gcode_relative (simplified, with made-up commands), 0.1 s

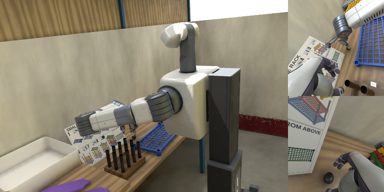R 682 -294 57, 0 0 -100, 83 -56 0, 60, tips 15 9 124, 24 84 126, 6 84 125, -10 40 66, -21 39 60. L 552 -53 220, 0 0 -100, -72 70 0, 34, tips 15 -23 124, 24 -72 125, 6 -71 125, -10 -40 66, -21 -39 60. Base. Camera -385 891 848, 59 -75 -30, -80 -59 -10

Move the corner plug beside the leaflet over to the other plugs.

T1 G91 G1 X1.0 Y-1.6 Z-6.3 A0.0 B0.0 C0.0 S50.5
T2 G91 G1 X-0.1 Y-0.3 Z-7.9 A0.0 B0.0 C0.0 S33.9
